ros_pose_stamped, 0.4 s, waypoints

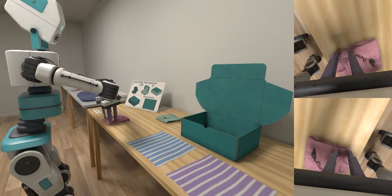R 446 -38 27, 10 11 -99, -97 -22 -13, 34. L 446 78 28, 11 -10 -99, 98 -18 13, 34. Base. Camera 101 -1043 405, 52 83 -20, 84 -54 0
right_pose: {position: {x: 0.4457, y: -0.0383, z: 0.0271}, orientation: {x: -0.782, y: 0.618, z: -0.008, w: 0.074}}
right_gripper: {position: 0.0335}
left_pose: {position: {x: 0.4460, y: 0.0779, z: 0.0275}, orientation: {x: 0.769, y: 0.635, z: 0.009, w: 0.073}}
left_gripper: {position: 0.0341}
base: {forward: 0.0000, left: 0.0000, turn_left: 0.000}

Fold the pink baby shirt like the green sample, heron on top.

right_pose: {position: {x: 0.4501, y: -0.0369, z: 0.0279}, orientation: {x: -0.782, y: 0.618, z: -0.008, w: 0.074}}
right_gripper: {position: 0.0236}
left_pose: {position: {x: 0.4506, y: 0.0769, z: 0.0283}, orientation: {x: 0.769, y: 0.635, z: 0.010, w: 0.073}}
left_gripper: {position: 0.0241}
base: {forward: 0.0001, left: 0.0000, turn_left: 0.000}
